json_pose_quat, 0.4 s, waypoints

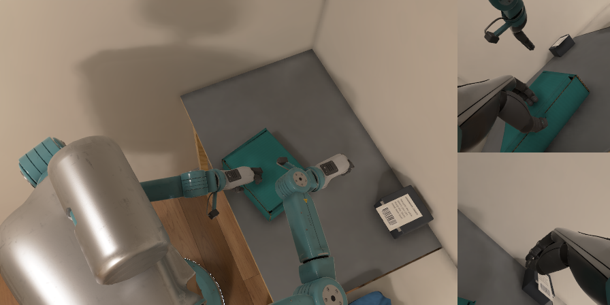R 636 -152 174, 44 -14 -89, 85 -27 46, 0, tips 15 43 124, 22 54 125, 4 50 125. L 445 18 82, 31 -9 -95, -90 30 -32, 39, tips 15 -20 125, 20 -73 125, 5 -74 125. Base. Camera 89 -273 1254, 30 32 -90, 73 -68 0
{"right": {"position": [0.636, -0.152, 0.174], "rotation": [0.191, 0.785, 0.573, 0.140], "gripper": 0.000, "thumb": [0.015, 0.043, 0.124], "index": [0.022, 0.054, 0.125], "middle": [0.004, 0.050, 0.125]}, "left": {"position": [0.445, 0.018, 0.082], "rotation": [0.101, -0.579, 0.799, -0.130], "gripper": 0.039, "thumb": [0.015, -0.020, 0.125], "index": [0.020, -0.073, 0.125], "middle": [0.005, -0.074, 0.125]}, "base": [0.000, 0.000, 0.000]}

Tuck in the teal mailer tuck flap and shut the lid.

{"right": {"position": [0.629, -0.175, 0.182], "rotation": [0.213, 0.789, 0.556, 0.150], "thumb": [0.015, 0.047, 0.123], "index": [0.021, 0.051, 0.124], "middle": [0.004, 0.049, 0.125]}, "left": {"position": [0.445, 0.018, 0.079], "rotation": [0.100, -0.579, 0.799, -0.125], "thumb": [0.016, -0.020, 0.125], "index": [0.021, -0.074, 0.126], "middle": [0.004, -0.073, 0.126]}}
